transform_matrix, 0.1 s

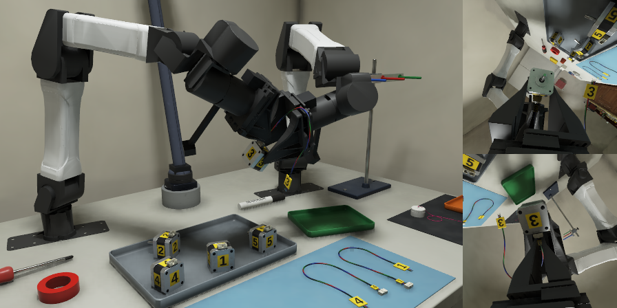R 309 61 220, -13 89 -44, -92 6 40, 8. L 294 69 186, -20 -93 -31, 91 -7 -40, 42. Camera 939 -328 366, -87 44 -23, 45 89 -1
right matrix: -0.380 -0.916 -0.130 0.309 -0.457 0.063 0.887 0.061 -0.805 0.397 -0.442 0.220; gripper: 0.008
left matrix: -0.350 0.914 -0.204 0.294 0.366 -0.067 -0.928 0.069 -0.862 -0.399 -0.311 0.186; gripper: 0.042

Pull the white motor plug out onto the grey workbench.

right matrix: -0.378 -0.917 -0.126 0.309 -0.457 0.066 0.887 0.061 -0.805 0.393 -0.444 0.221; gripper: 0.000
left matrix: -0.353 0.912 -0.207 0.294 0.357 -0.073 -0.931 0.068 -0.865 -0.403 -0.300 0.186; gripper: 0.032
